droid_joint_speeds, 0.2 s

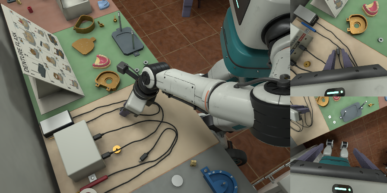R joints 126 14 -83 100 -52 97 -89, 305 -1 1041, 0 0 -100, 0 -100 0, 128. L joints -46 126 29 119 -97 39 -137, 491 276 802, 40 -12 -91, -30 -95 0, 25. Torso joints 241. Camera 387 670 1501, 5 -54 -84, -100 -6 -2

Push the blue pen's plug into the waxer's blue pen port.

[0.00, 0.00, 0.00, 0.00, 0.00, 0.00, 0.00, 0.00, 0.01, -0.01, -0.01, 0.01, -0.01, 0.00, 0.01, 1.00, 0.000]
